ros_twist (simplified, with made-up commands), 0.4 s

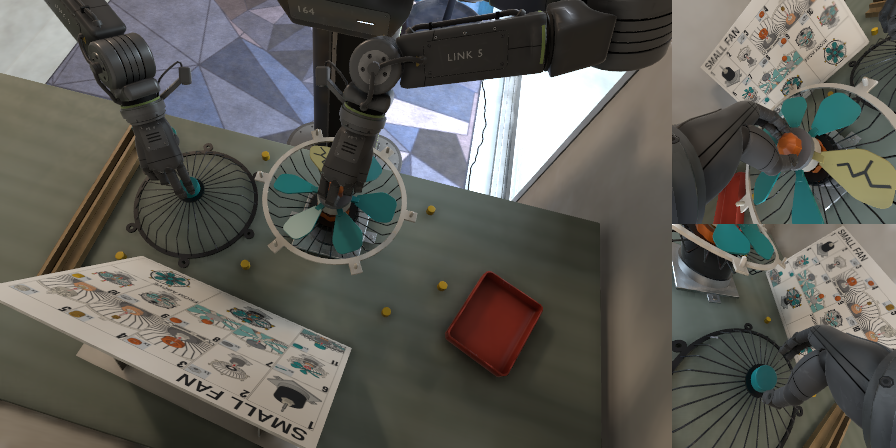R 479 -192 101, 0 0 -100, 81 58 0, 55, tips 12 5 104, 20 73 106, 5 73 105, -8 34 56, -18 33 50. L 463 84 160, -2 0 -100, -99 15 2, 22, tips 11 -23 104, 21 -58 105, 5 -57 104, -8 -34 50, -17 -34 45. Base. Camera 793 144 732, -42 -7 -90, -25 97 4

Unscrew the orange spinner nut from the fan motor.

right_twist: {linear: {x: 0.000, y: -0.002, z: 0.000}, angular: {x: 0.00, y: 0.00, z: 0.00}}
right_gripper: {position: 0.055}
right_thumb: {thumb_x: 0.000, thumb_y: 0.000, thumb_z: 0.000}
right_index: {index_x: 0.000, index_y: 0.000, index_z: 0.000}
right_middle: {middle_x: 0.000, middle_y: 0.000, middle_z: 0.000}
right_ring: {ring_x: 0.000, ring_y: 0.000, ring_z: 0.000}
right_little: {little_x: 0.000, little_y: 0.000, little_z: 0.000}
left_twist: {linear: {x: 0.000, y: 0.001, z: 0.003}, angular: {x: 0.02, y: -0.02, z: 1.70}}
left_gripper: {position: 0.007}
left_thumb: {thumb_x: 0.000, thumb_y: 0.000, thumb_z: 0.000}
left_index: {index_x: 0.000, index_y: 0.000, index_z: 0.000}
left_middle: {middle_x: 0.000, middle_y: 0.000, middle_z: 0.000}
left_ring: {ring_x: -0.002, ring_y: -0.002, ring_z: -0.004}
left_little: {little_x: -0.002, little_y: -0.001, little_z: -0.004}
cmd_vel: {linear: {x: 0.000, y: 0.000}, angular: {z: 0.000}}
